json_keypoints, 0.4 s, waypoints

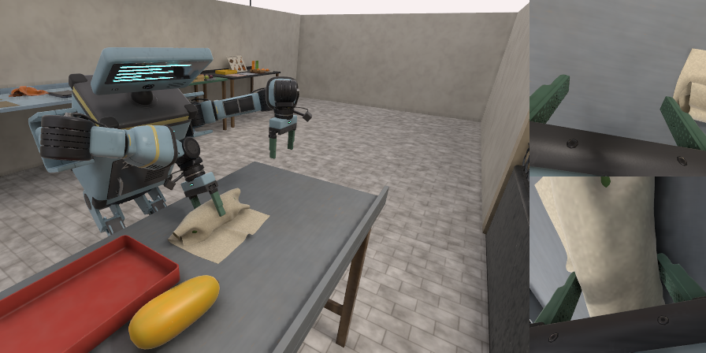R 498 -18 45, 48 4 -88, -87 -8 -48, 87. L 522 298 178, 1 0 -100, 10 -100 0, 110. Base. Camera 1122 -524 541, -58 70 -42, 76 65 3
{"right": {"points": [440.5, -23.7, 150.1, 544.2, -14.0, 70.1, 451.0, -22.9, 19.2]}, "left": {"points": [521.5, 297.8, 298.2, 528.4, 233.5, 178.0, 516.0, 362.9, 178.3]}, "base": [0.0, 0.0, 0.000]}

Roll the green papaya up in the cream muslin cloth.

{"right": {"points": [491.3, -18.8, 164.1, 540.8, -14.7, 45.9, 450.7, -23.3, 42.6]}, "left": {"points": [521.6, 297.9, 298.1, 528.5, 233.5, 178.0, 516.0, 362.9, 178.3]}, "base": [0.1, 0.2, 0.000]}
